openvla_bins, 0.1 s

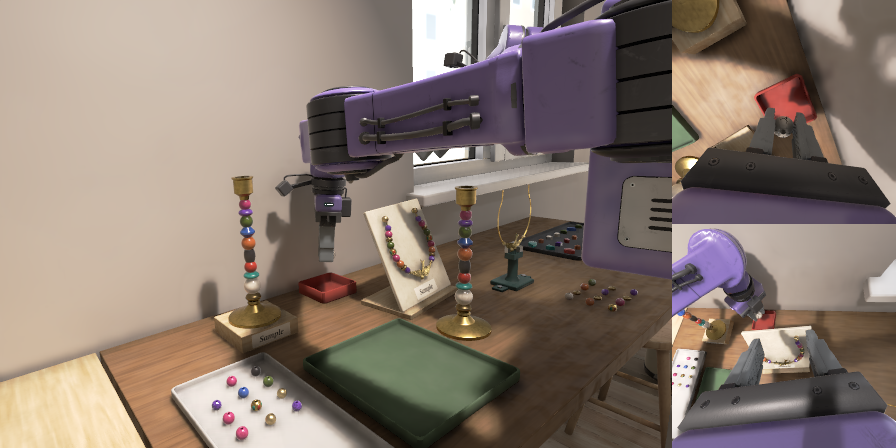R 176 -137 793, -53 62 58, 61 -20 77, 60. L -21 59 870, -4 98 20, -7 -20 98, 27. Base. Camera 332, -5 -98 -22

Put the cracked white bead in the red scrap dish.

128 128 128 128 128 128 162 129 139 131 128 128 128 61 128 128 128
